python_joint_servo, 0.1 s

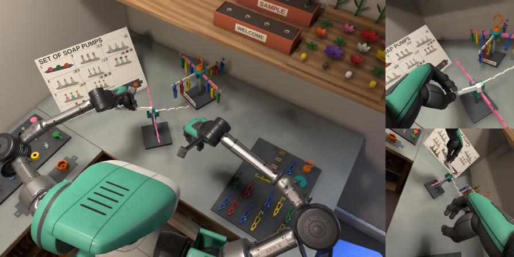R joints 148 50 -106 121 110 -59 14, 433 -55 289, 8 -8 -99, 58 82 -1, 21, tips 15 29 124, 24 65 126, 7 65 125, -10 40 65, -22 39 60. L joints 99 71 -68 121 65 -81 83, 543 242 235, 17 -28 -94, -88 -47 -2, 0, tips 15 -39 124, 24 -52 126, 6 -54 125, -10 -43 56, -22 -42 51. Torso joints 178. Base. Camera -103 -246 1181, 54 20 -82, 35 -94 0
right.servo_j([2.583, 0.874, -1.858, 2.113, 1.916, -1.026, 0.253])
right.gripper.move(0.021)
right.move_thumb(0.015, 0.029, 0.124)
right.move_index(0.024, 0.065, 0.126)
right.move_middle(0.007, 0.065, 0.125)
right.move_ring(-0.010, 0.040, 0.065)
right.move_little(-0.022, 0.039, 0.060)
left.servo_j([1.724, 1.235, -1.190, 2.113, 1.128, -1.420, 1.450])
left.gripper.move(0.000)
left.move_thumb(0.015, -0.039, 0.124)
left.move_index(0.024, -0.052, 0.126)
left.move_middle(0.006, -0.054, 0.125)
left.move_ring(-0.010, -0.043, 0.056)
left.move_little(-0.022, -0.042, 0.051)
torso.move(0.178)
base.move(0.000, 0.000, 0.000)

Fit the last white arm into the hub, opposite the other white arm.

right.servo_j([2.611, 0.919, -1.868, 2.153, 1.922, -1.036, 0.405])
right.move_thumb(0.015, 0.028, 0.124)
left.servo_j([1.706, 1.227, -1.223, 2.120, 1.077, -1.465, 1.546])
left.move_thumb(0.018, -0.056, 0.117)
left.move_index(0.021, -0.043, 0.122)
left.move_middle(0.005, -0.047, 0.121)
left.move_ring(-0.010, -0.042, 0.056)
